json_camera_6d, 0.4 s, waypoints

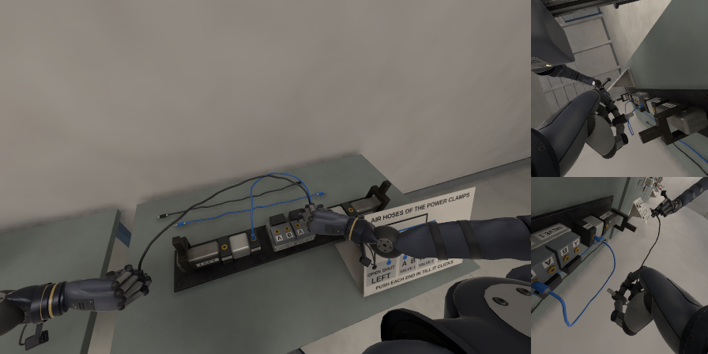R 133 94 608, -26 -48 84, -96 24 -16, 2, tips 18 34 106, 19 58 108, 7 45 62, -10 43 56, -22 42 51. L -298 233 483, 39 -27 88, -90 -32 29, 2, tips 18 -34 106, 18 -57 108, 7 -45 63, -10 -42 56, -22 -42 51. Base. Camera 744, 0 -70 -71
{"right": {"position": [0.133, 0.094, 0.608], "rotation": [0.122, 0.843, 0.524, -0.959, 0.237, -0.157], "gripper": 0.002, "thumb": [0.018, 0.034, 0.106], "index": [0.019, 0.058, 0.108], "middle": [0.007, 0.045, 0.062], "ring": [-0.010, 0.043, 0.056], "little": [-0.022, 0.042, 0.051]}, "left": {"position": [-0.298, 0.233, 0.483], "rotation": [-0.208, 0.908, 0.364, -0.899, -0.324, 0.294], "gripper": 0.002, "thumb": [0.018, -0.034, 0.106], "index": [0.018, -0.057, 0.108], "middle": [0.007, -0.045, 0.063], "ring": [-0.010, -0.042, 0.056], "little": [-0.022, -0.042, 0.051]}, "base": [0.000, 0.000, 0.000]}

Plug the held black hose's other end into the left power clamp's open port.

{"right": {"position": [0.127, 0.097, 0.641], "rotation": [0.034, 0.828, 0.560, -0.991, 0.099, -0.085], "gripper": 0.000, "thumb": [0.020, 0.049, 0.099], "index": [0.022, 0.042, 0.097], "middle": [0.007, 0.045, 0.063], "ring": [-0.011, 0.043, 0.056], "little": [-0.021, 0.041, 0.051]}, "left": {"position": [-0.228, 0.197, 0.543], "rotation": [0.022, 0.827, 0.561, -0.995, -0.036, 0.092], "gripper": 0.000, "thumb": [0.020, -0.050, 0.097], "index": [0.022, -0.041, 0.098], "middle": [0.007, -0.044, 0.063], "ring": [-0.010, -0.042, 0.057], "little": [-0.022, -0.042, 0.051]}, "base": [0.000, 0.000, 0.000]}
